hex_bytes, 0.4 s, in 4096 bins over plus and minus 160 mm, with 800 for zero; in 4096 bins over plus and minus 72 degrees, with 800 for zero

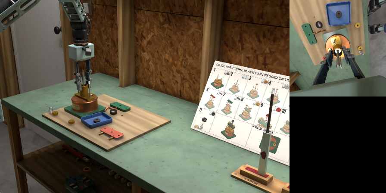R -276 510 1477, -1 100 0, -70 0 -72, 37. Base. Camera 650, 0 36 93, 100 0 0

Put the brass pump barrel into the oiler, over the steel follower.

8037FC80A7F97F880E9ED800800800
